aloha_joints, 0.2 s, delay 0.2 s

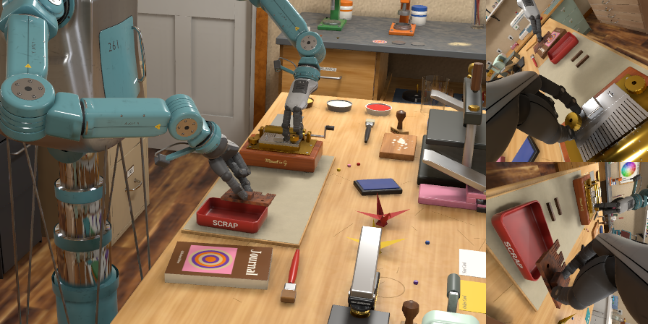R joints 37 61 -50 104 80 -40 -74, 490 -262 107, 57 -6 -82, 2 100 -6, 8, tips 16 30 124, 15 62 126, 7 45 63. L joints 94 27 -128 68 -26 43 94, 512 138 92, 0 -1 -100, 0 100 -1, 2, tips 2 -33 124, 29 -57 126, 7 -44 70. Torso joints 424. Base. Camera 843 -1717 755, -22 90 -36, 97 25 2
[1.644, 0.472, -2.229, 1.181, -0.458, 0.754, 1.636, 0.02, 0.002, -0.033, 0.124, 0.029, -0.057, 0.126, 0.007, -0.044, 0.070, 0.654, 1.061, -0.878, 1.816, 1.397, -0.704, -1.295, 0.08, 0.016, 0.030, 0.124, 0.015, 0.062, 0.126, 0.007, 0.045, 0.063, 0.424, 0.000, 0.000, 0.000]

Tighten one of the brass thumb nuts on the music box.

[1.643, 0.471, -2.228, 1.181, -0.458, 0.754, 1.635, 0.14, 0.007, -0.025, 0.124, 0.024, -0.066, 0.125, 0.007, -0.044, 0.070, 0.654, 1.063, -0.878, 1.819, 1.397, -0.704, -1.293, 0.00, 0.017, 0.045, 0.120, 0.018, 0.046, 0.120, 0.007, 0.045, 0.063, 0.424, 0.000, 0.000, 0.000]
